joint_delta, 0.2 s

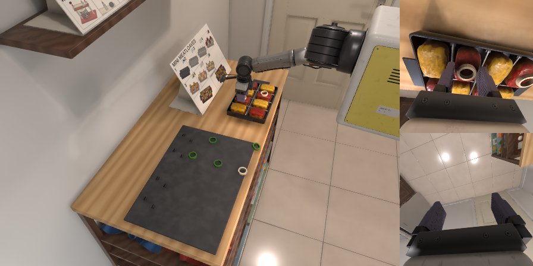R joints 104 8 -89 65 -79 98 -121, 598 5 520, 0 0 -100, 0 100 0, 94. L joints 60 1 112 90 122 71 -8, 319 574 58, 1 0 -100, 100 9 1, 47. Torso joints 631. Base. Camera -783 178 992, 60 36 -72, 47 -88 -5

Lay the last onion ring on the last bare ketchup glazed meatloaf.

R500500500499500500500500 L510497494518494511493500 B500500500
